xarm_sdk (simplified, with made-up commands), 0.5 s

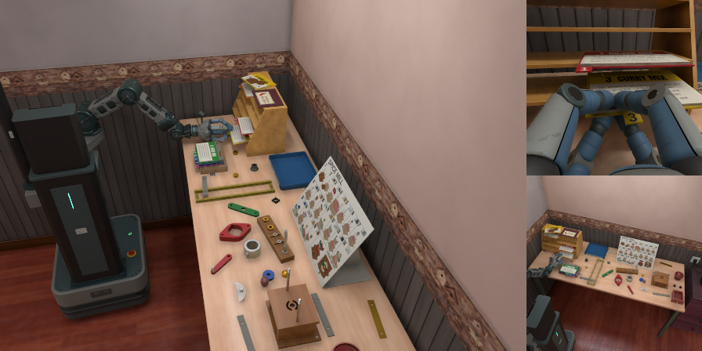R 30 -751 66, -22 -98 0, -70 15 -70, 6, tips 0 -12 157, 12 0 157, 0 13 157, -12 0 157. Base. Camera -1759 -380 1184, 76 -23 -61, -28 -96 1
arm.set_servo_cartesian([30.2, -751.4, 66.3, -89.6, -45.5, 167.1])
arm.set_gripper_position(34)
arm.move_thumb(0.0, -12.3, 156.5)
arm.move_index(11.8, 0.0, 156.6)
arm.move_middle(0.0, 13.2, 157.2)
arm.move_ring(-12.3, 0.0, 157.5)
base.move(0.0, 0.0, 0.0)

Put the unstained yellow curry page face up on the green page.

arm.set_servo_cartesian([76.2, -686.9, 76.9, -89.5, -45.5, 167.0])
arm.set_gripper_position(0)
arm.move_thumb(0.0, 15.6, 136.9)
arm.move_index(-27.2, 0.0, 124.6)
arm.move_middle(0.0, -27.7, 123.2)
arm.move_ring(27.7, 0.0, 123.5)
